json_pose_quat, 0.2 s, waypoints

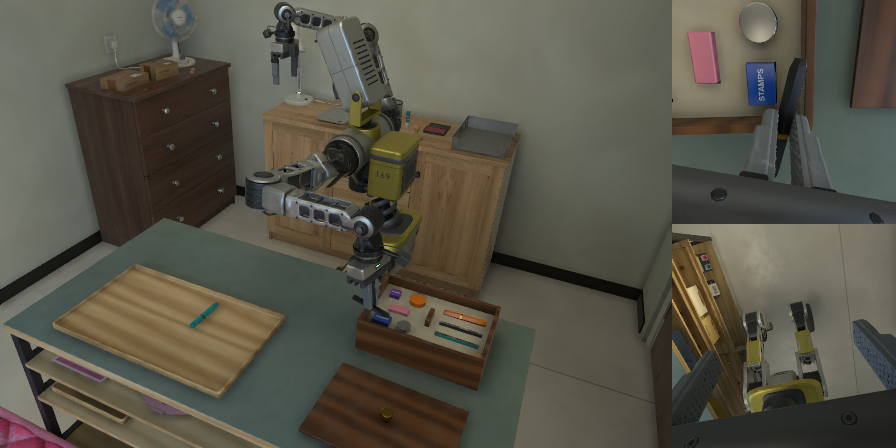R 390 -103 1246, 0 0 -100, 0 -100 0, 110. L -229 550 960, -13 3 -99, 23 97 0, 12. Base. Camera -554 1466 1747, 36 -78 -51, -90 -44 4
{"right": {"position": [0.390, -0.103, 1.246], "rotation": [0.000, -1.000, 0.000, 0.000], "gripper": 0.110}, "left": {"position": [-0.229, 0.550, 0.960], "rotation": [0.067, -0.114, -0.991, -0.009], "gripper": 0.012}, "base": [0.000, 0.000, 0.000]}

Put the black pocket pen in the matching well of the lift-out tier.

{"left": {"position": [-0.280, 0.530, 0.960], "rotation": [0.069, -0.062, -0.996, -0.004], "gripper": 0.000}}
